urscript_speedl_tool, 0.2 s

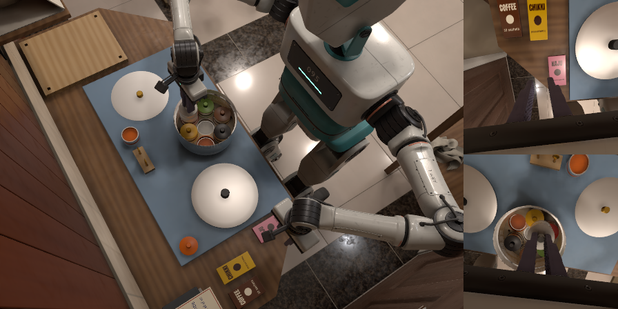R -67 1077 588, -1 100 0, -57 0 82, 14. L 213 1107 203, 0 100 0, -57 0 82, 28. Base. Camera 1259, 6 93 37, 100 -6 0

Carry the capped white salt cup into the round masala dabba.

speedl(in_tool([-0.152, -0.078, 0.040, 0.00, 0.00, 0.00]), a=5) # right
rq_move(255) # right
speedl(in_tool([0.000, 0.000, 0.000, 0.00, 0.00, 0.00]), a=5) # left
rq_move(199) # left
set_base([0.000, 0.000, 0.00])
